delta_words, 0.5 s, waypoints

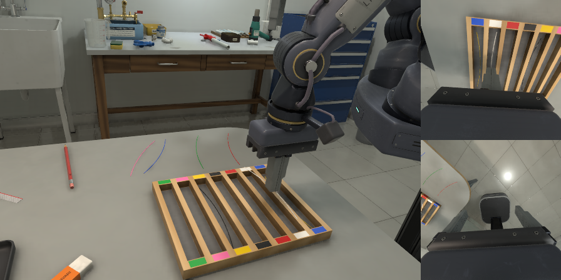R 188 84 882, 0 100 0, 33 0 95, 110. L 138 310 439, 0 100 0, -93 0 -36, 0. Camera 1162, 4 47 88, 100 -8 0

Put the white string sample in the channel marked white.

R right 0 tipaway 0 L left 1 down 16 tipaway 0 open 1
